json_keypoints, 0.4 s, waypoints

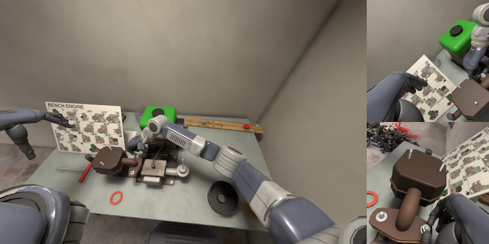R 386 257 106, -25 3 -97, 15 99 -1, 2, tips 18 34 106, 19 59 106, 7 44 69, -10 40 61, -21 40 56. L 298 435 362, 0 0 -100, -99 17 0, 96, tips 15 12 123, 21 -106 124, 4 -106 125, -13 -107 122, -28 -104 102. Base. Head 5 47. Camera 112 9 675, 68 5 -73, 8 -100 0
{"right": {"points": [415.9, 253.3, 222.5, 383.9, 246.6, 106.6, 387.3, 268.1, 106.4], "thumb": [18.1, 34.3, 106.0], "index": [18.6, 58.6, 106.3], "middle": [6.7, 43.6, 69.0], "ring": [-9.6, 40.3, 61.4], "little": [-20.9, 39.7, 55.6]}, "left": {"points": [298.0, 434.7, 481.7, 240.5, 444.7, 361.9, 354.8, 424.7, 361.5], "thumb": [15.0, 12.0, 123.1], "index": [21.1, -105.7, 124.2], "middle": [4.0, -106.2, 125.3], "ring": [-12.5, -106.9, 121.5], "little": [-28.1, -104.4, 102.2]}, "base": [0.0, 0.0, 0.000], "head": [0.081, 0.821]}

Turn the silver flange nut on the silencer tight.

{"right": {"points": [404.5, 234.5, 223.0, 377.0, 250.0, 106.8, 391.9, 263.3, 106.8], "thumb": [18.7, 40.8, 102.8], "index": [19.6, 53.5, 104.2], "middle": [6.7, 43.7, 64.9], "ring": [-9.7, 41.4, 57.4], "little": [-21.2, 40.7, 52.8]}, "left": {"points": [297.8, 434.7, 481.8, 240.4, 444.5, 361.9, 354.6, 424.5, 361.7]}, "base": [0.0, 0.2, 0.000]}
